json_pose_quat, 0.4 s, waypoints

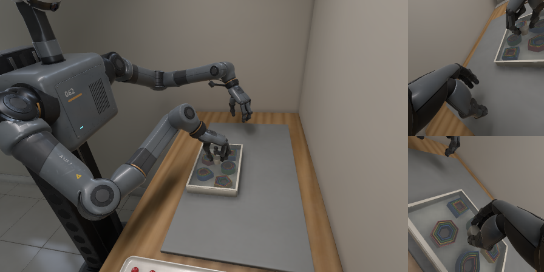R 517 93 73, 1 -3 -100, 95 32 0, 23, tips 16 25 124, 25 65 124, 6 65 125, -14 43 57. L 574 369 107, 0 0 -100, -77 63 0, 57, tips 17 -9 124, 27 -83 125, 6 -83 125, -13 -40 67. Base. Camera 671 -593 606, -23 82 -53, 97 22 -9
{"right": {"position": [0.517, 0.093, 0.073], "rotation": [0.013, 0.584, 0.812, -0.008], "gripper": 0.023, "thumb": [0.016, 0.025, 0.124], "index": [0.025, 0.065, 0.124], "middle": [0.006, 0.065, 0.125], "ring": [-0.014, 0.043, 0.057]}, "left": {"position": [0.574, 0.369, 0.107], "rotation": [0.001, -0.427, 0.904, 0.001], "gripper": 0.057, "thumb": [0.017, -0.009, 0.124], "index": [0.027, -0.083, 0.125], "middle": [0.006, -0.083, 0.125], "ring": [-0.013, -0.040, 0.067]}, "base": [0.000, 0.000, 0.000]}

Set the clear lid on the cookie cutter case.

{"right": {"position": [0.517, 0.092, 0.094], "rotation": [0.012, 0.583, 0.812, -0.010], "gripper": 0.044, "thumb": [0.016, 0.014, 0.124], "index": [0.026, 0.078, 0.125], "middle": [0.006, 0.078, 0.125], "ring": [-0.014, 0.042, 0.061]}, "left": {"position": [0.575, 0.370, 0.107], "thumb": [0.017, -0.010, 0.124], "index": [0.027, -0.084, 0.125], "middle": [0.006, -0.084, 0.125]}}
